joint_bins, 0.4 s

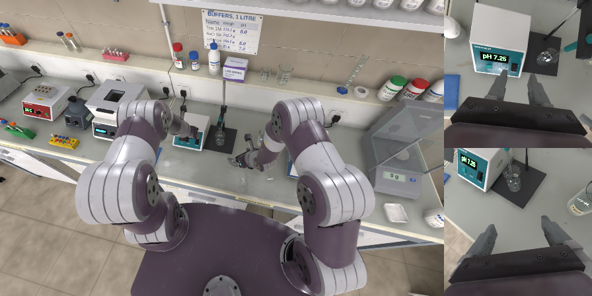R joints -25 39 35 104 161 37 1, 442 33 135, 45 42 -79, 68 -73 0, 94. L joints 16 2 85 62 69 11 97, 488 272 167, 47 -5 -88, -3 -100 5, 44. Torso joints 923. Camera 10 17 885, 52 12 -85, 23 -97 0

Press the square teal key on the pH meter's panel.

128 137 107 143 129 131 126 255 166 161 141 88 170 138 52 120 125
